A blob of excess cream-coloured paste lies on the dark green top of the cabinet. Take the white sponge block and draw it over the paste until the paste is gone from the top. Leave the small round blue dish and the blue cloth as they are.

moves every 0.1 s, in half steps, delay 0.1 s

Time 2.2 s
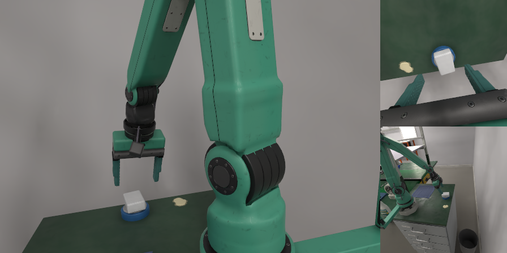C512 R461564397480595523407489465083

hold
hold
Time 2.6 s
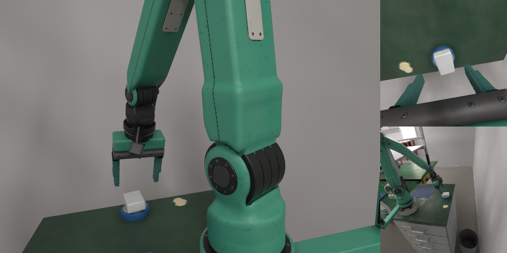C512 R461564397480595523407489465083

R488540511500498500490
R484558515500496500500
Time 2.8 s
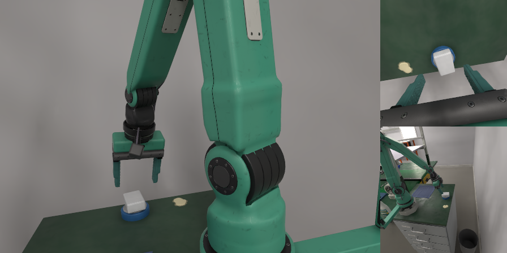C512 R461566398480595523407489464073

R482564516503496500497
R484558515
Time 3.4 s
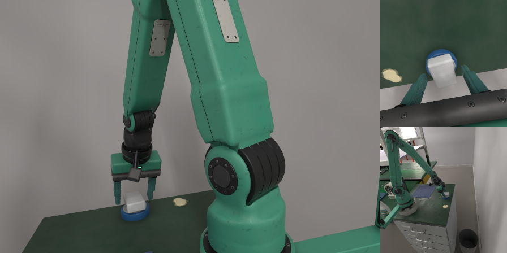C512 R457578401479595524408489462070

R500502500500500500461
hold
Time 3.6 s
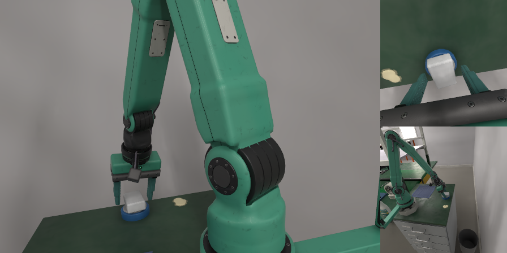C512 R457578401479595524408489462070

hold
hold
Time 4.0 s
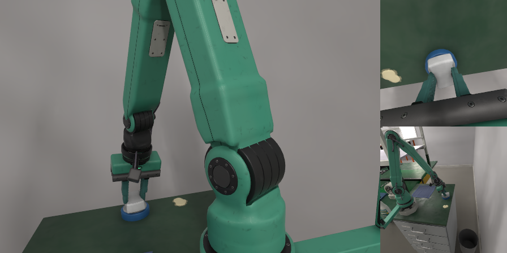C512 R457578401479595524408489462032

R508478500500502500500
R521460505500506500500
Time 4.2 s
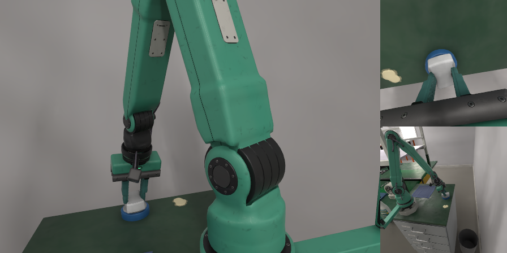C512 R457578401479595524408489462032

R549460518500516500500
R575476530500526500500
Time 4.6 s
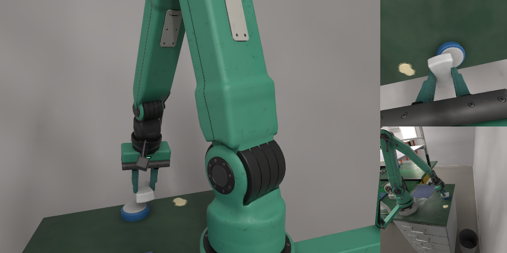C512 R466573404482595526405489472032

R594522537500532500500
R584530535500530500500
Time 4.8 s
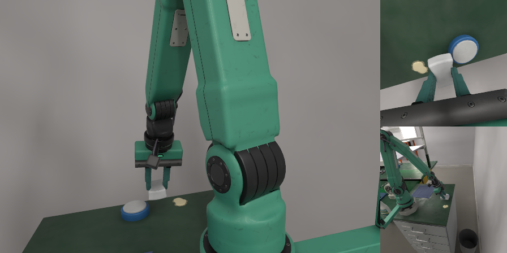C512 R475574408485595528402489484032

R569534527500524500500
R553530520500518500500
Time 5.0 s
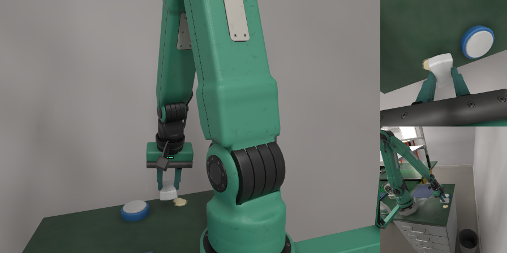C512 R482577410487595529401489492032

R533520513
hold
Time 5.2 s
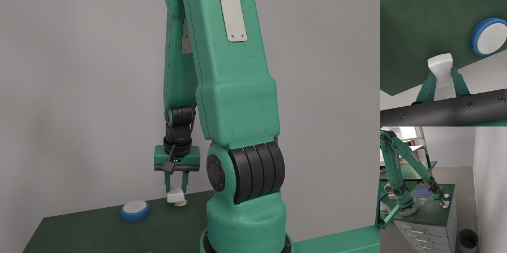C512 R484579411488595529401489495032

hold
R503500500
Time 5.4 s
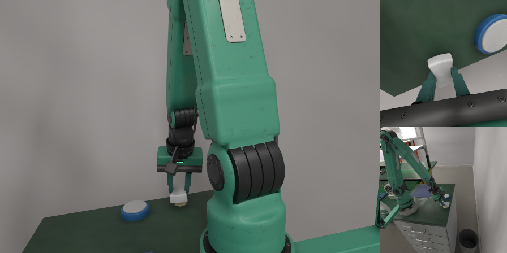C512 R486579412489595530401489496032

R501500499500500500500
hold
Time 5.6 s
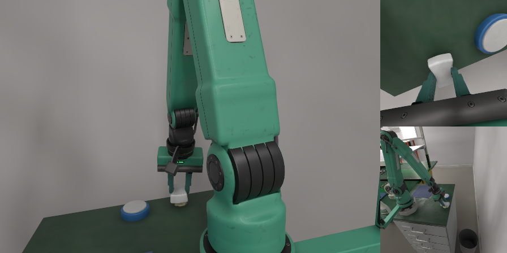C512 R486579412489595530401489496032

R500504500
R500514500
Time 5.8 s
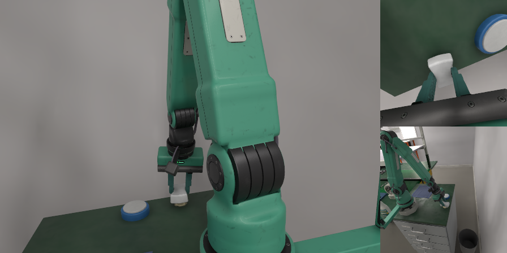C512 R486579412489595530401489496032

R500520500
R500520500
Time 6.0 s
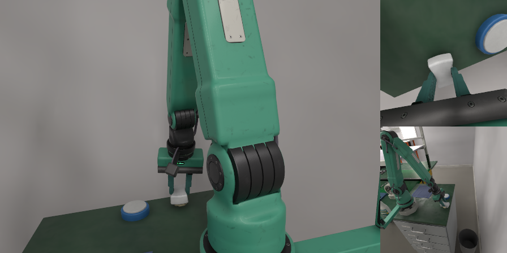C512 R486581412489595530401489496032

R500516500
R500512500
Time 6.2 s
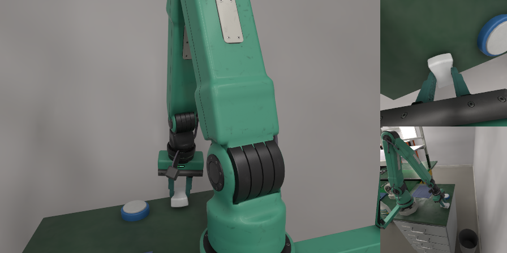C512 R486583412489595530401489496032

R500510500
R500510500
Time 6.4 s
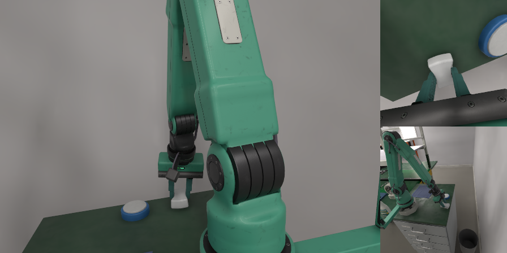C512 R486584412489595530401489496032

R496508501
R489506502500498500500
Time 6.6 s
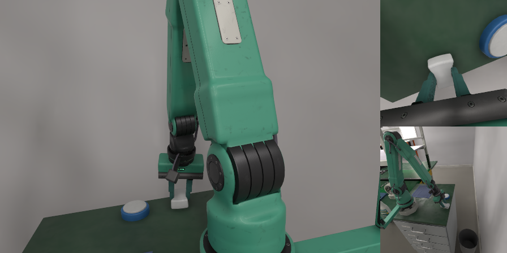C512 R486584412489595530401489496032

R483504505500496500500
R480502505500494500500
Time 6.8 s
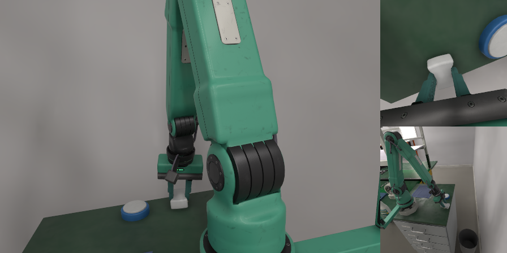C512 R485584412488595530401489496032

R479502503500494500500
R479502503500494500500
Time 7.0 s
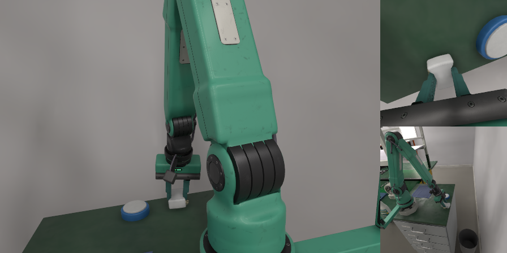C512 R483584413488595529401489493032

R488502505
R504502510500502500500
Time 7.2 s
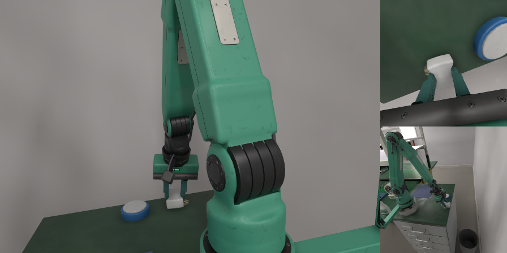C512 R482584413488595529401489492032

R519502512500508500500
R528502513500510500500
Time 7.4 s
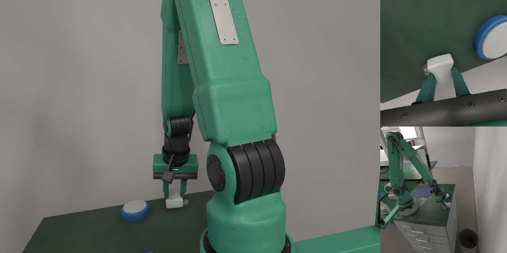C512 R483585414488595529401489494032

R532502515500512500500
R535502515500512500500
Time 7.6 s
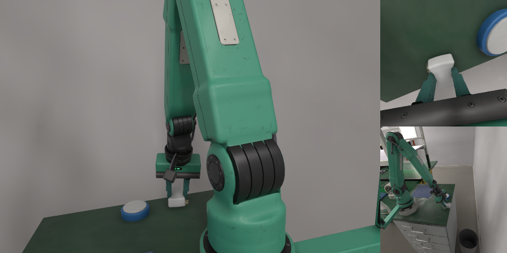C512 R485585415489595530401489497032

R535500515500512500500
R536500513500512500500
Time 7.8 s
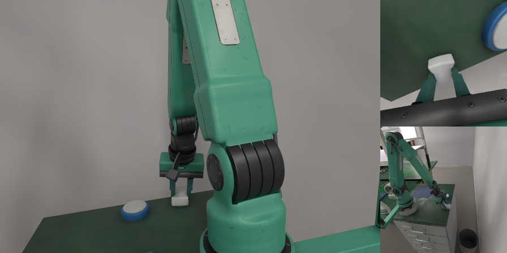C512 R488585416490595530401489500032

R535502515500512500500
R535502515500512500500
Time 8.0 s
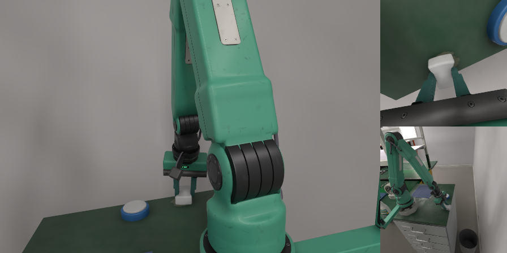C512 R490584417491595531401489504032

R525502507
R506502492499500499500
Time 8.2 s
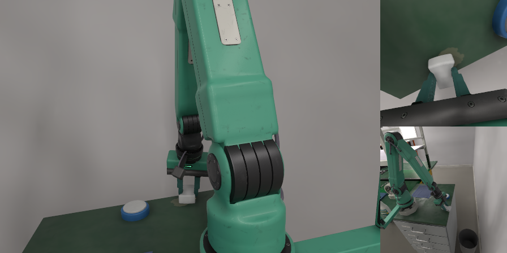C512 R492584418492595531401489507032

R490502480499492499500
R479502470500488500500
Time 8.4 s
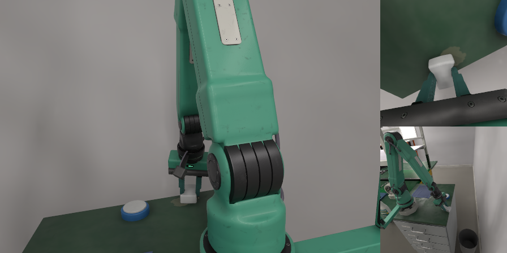C512 R492584417491595531401489505032

R475502469500488500500
R471502470500488500500
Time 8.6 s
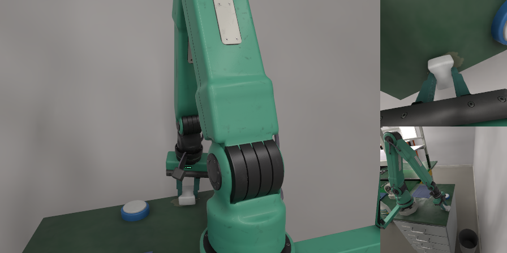C512 R490584415491595531401489502032

R468502473500486500500
R465502475500486500500
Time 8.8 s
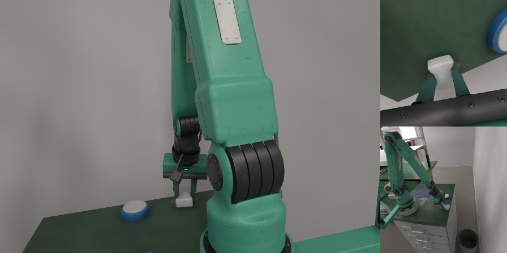C512 R488584412489595530401489498032

R463502477499486499500
R463502479497486500500
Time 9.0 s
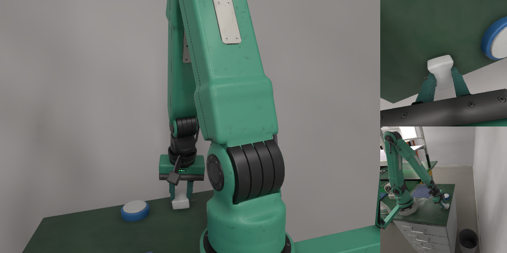C512 R485585410488595530401489494032

R461502481497486500500
R461500481500486500500
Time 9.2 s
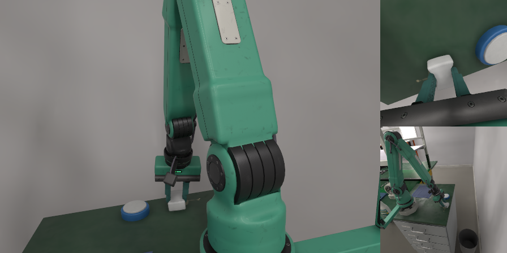C512 R483585409487595529401490491032

R461502481500486500500
R463502479500486500500
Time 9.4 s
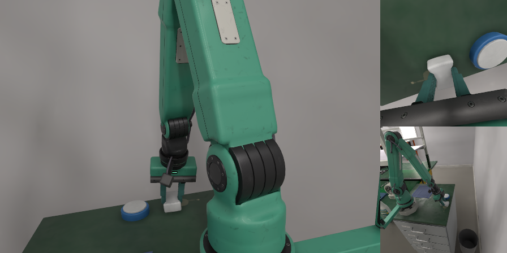C512 R479584408486595529402490486032

R468502483
R481502488500494500500
